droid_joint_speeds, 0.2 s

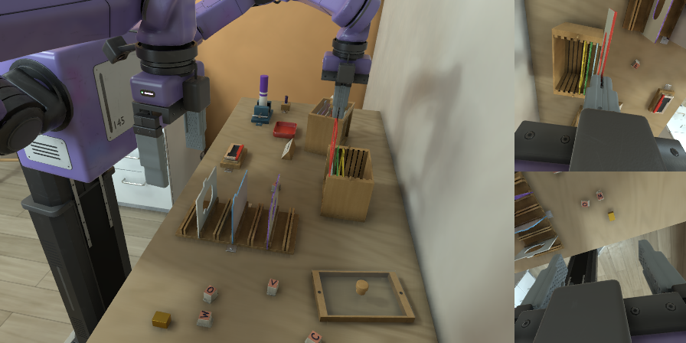R joints 152 62 59 124 -14 -118 97, 361 -224 340, 0 0 -100, 0 -100 0, 94. L joints 130 36 58 91 -27 -101 -7, 530 178 281, 0 0 -100, -99 -14 0, 2. Torso joints 746. Base. Camera 597 -599 593, -26 80 -53, 94 33 4

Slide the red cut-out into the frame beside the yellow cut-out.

[0.00, 0.00, 0.00, 0.00, 0.00, 0.00, 0.00, 0.00, -0.16, 0.19, -0.02, -0.36, -0.10, -0.15, -0.38, 1.00, -0.001, 0.000, 0.000, 0.00]
